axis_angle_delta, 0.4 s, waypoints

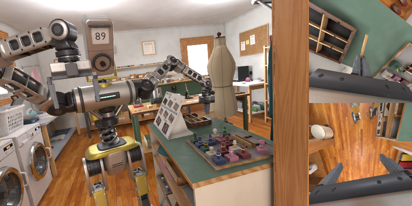R 378 -141 385, 0 0 -100, 0 100 0, 110. L 6 685 115, 1 -6 -100, 100 5 1, 3. Base. Camera 991 -157 447, -90 41 -17, 43 90 -12

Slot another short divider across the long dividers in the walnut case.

left position: -8.2 0.6 -1.0; rotation: -0.02 0.03 -1.00 13.9; gripper: 0.0
